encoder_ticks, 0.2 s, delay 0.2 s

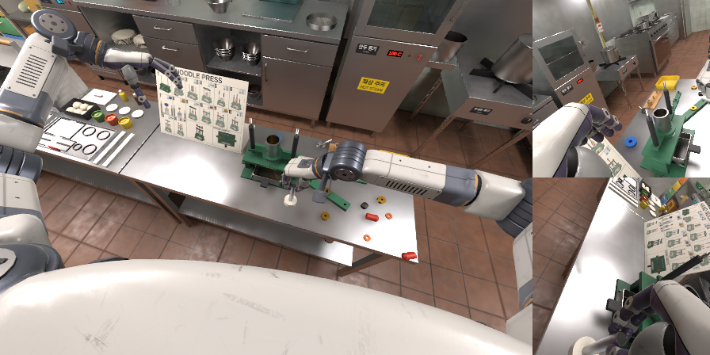R joints 64 40 -90 113 58 -46 12, 444 -26 940, 1 0 -100, 40 92 0, 8, tips 15 34 124, 24 58 125, 6 57 125, -10 41 58, -22 41 53. L joints 54 57 -32 67 116 -88 -44, 567 375 1143, -14 -42 -90, -59 76 -26, 90, tips 15 6 124, 20 -99 125, 4 -99 125, -12 -99 121, -28 -99 105. Torso joints 805. Base. Head 9 58. Camera 118 10 1502, 52 8 -85, 16 -99 0
2778,2504,1020,3336,2705,1528,2179,8,15,34,124,24,58,125,6,57,125,-10,41,58,-22,41,53,2668,2702,1682,2812,3365,1043,1549,90,15,6,124,20,-99,125,4,-99,125,-12,-99,121,-28,-99,105,805,0,0,2048,2150,2707

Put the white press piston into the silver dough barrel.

2904,2489,1090,3365,2839,1418,2207,0,16,48,120,23,51,123,5,50,122,-10,42,56,-22,42,51,2667,2702,1682,2812,3366,1043,1549,90,15,6,124,21,-100,125,4,-99,125,-12,-99,121,-28,-99,105,805,0,0,2048,2149,2707
